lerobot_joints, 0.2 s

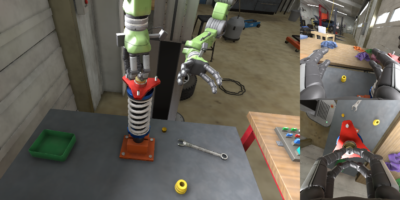R joints -13 25 72 14 121 146 103, 598 -83 407, -1 0 -100, 86 51 -1, 13, tips 19 -15 147, 18 14 147, -18 5 143, -18 -6 143. L joints -24 -46 44 95 89 34 -7, 531 129 371, 100 8 -1, 8 -98 17, 109, tips 18 62 146, 18 -62 146, -18 -62 147, -18 62 147. Torso joints 830. Base. Camera 1073 21 726, -75 -8 -65, -16 98 6
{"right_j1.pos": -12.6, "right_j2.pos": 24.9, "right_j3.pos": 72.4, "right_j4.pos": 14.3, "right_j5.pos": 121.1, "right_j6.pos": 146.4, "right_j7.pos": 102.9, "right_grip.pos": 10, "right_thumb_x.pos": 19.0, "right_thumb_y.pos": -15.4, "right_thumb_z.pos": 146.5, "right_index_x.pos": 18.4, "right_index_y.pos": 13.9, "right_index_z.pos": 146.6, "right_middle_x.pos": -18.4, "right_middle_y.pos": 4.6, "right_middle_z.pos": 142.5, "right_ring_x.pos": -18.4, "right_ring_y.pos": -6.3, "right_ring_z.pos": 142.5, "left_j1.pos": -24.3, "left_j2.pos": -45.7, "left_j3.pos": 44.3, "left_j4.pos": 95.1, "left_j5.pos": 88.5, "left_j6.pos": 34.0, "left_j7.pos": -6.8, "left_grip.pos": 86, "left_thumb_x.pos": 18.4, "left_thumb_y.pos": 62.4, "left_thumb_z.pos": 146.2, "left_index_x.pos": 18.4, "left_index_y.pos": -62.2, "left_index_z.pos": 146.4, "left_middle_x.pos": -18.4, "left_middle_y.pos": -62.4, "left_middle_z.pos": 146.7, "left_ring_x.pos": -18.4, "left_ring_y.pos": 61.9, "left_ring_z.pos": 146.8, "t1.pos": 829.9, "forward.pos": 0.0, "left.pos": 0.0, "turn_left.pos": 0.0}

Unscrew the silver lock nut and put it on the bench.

{"right_j1.pos": -13.1, "right_j2.pos": 27.5, "right_j3.pos": 70.9, "right_j4.pos": 12.3, "right_j5.pos": 123.1, "right_j6.pos": 143.9, "right_j7.pos": 75.1, "right_grip.pos": 0, "right_thumb_x.pos": 18.5, "right_thumb_y.pos": 1.4, "right_thumb_z.pos": 139.4, "right_index_x.pos": 18.4, "right_index_y.pos": -10.8, "right_index_z.pos": 134.5, "right_middle_x.pos": -18.4, "right_middle_y.pos": -8.0, "right_middle_z.pos": 135.9, "right_ring_x.pos": -18.4, "right_ring_y.pos": 7.3, "right_ring_z.pos": 135.9, "left_j1.pos": -24.2, "left_j2.pos": -45.9, "left_j3.pos": 44.7, "left_j4.pos": 95.2, "left_j5.pos": 88.9, "left_j6.pos": 34.0, "left_j7.pos": -7.3, "left_grip.pos": 86, "left_thumb_x.pos": 18.4, "left_thumb_y.pos": 62.3, "left_thumb_z.pos": 146.2, "left_index_x.pos": 18.4, "left_index_y.pos": -62.7, "left_index_z.pos": 146.3, "left_middle_x.pos": -18.4, "left_middle_y.pos": -62.6, "left_middle_z.pos": 146.5, "left_ring_x.pos": -18.4, "left_ring_y.pos": 61.9, "left_ring_z.pos": 146.9, "t1.pos": 828.1, "forward.pos": 0.1, "left.pos": 0.0, "turn_left.pos": 0.0}
